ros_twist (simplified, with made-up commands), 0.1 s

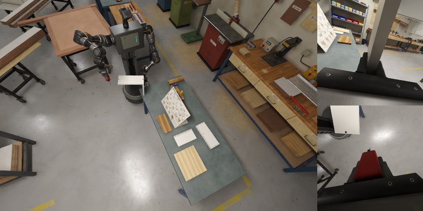R 506 -422 496, -1 1 -100, 99 -15 -1, 42. L 519 -39 139, 91 -42 0, -42 -91 4, 16. Base. Camera 1546 -411 1575, -41 25 -88, 47 88 4

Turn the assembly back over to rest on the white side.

right_twist: {linear: {x: 0.000, y: 0.000, z: 0.000}, angular: {x: 0.00, y: 0.00, z: 0.00}}
right_gripper: {position: 0.032}
left_twist: {linear: {x: 0.000, y: -0.001, z: 0.020}, angular: {x: -0.83, y: 0.33, z: -0.02}}
left_gripper: {position: 0.000}
cmd_vel: {linear: {x: 0.000, y: 0.000}, angular: {z: 0.00}}
